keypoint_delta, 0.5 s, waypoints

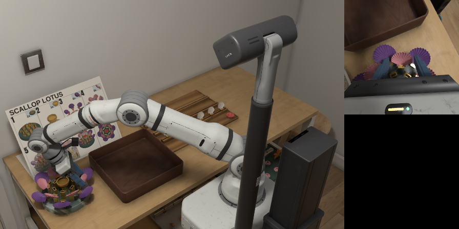R -343 1110 1125, 49 87 8, 30 -8 -95, 59. Base. Camera 1205, 0 59 81, 100 0 0

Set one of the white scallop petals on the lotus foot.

R579454584489510464478509513 B500500500
